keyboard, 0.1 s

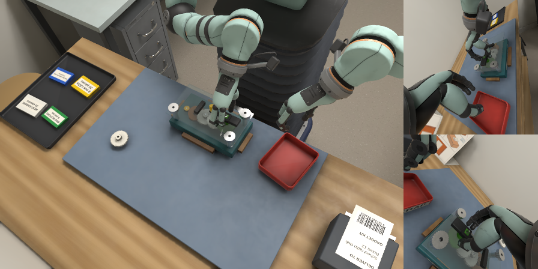R -2 628 411, 0 100 1, -55 1 -84, 32, tips 13 17 104, 18 61 105, 3 61 105. L 149 584 360, 0 100 0, 96 0 28, 33, tips 13 -17 104, 18 -62 106, 3 -62 105. Base. Camera 1558, -8 86 50, 100 10 0

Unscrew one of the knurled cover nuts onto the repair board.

R> x1 thumb 0 3 0 index 0 -2 0 middle 0 -3 0 L> x1
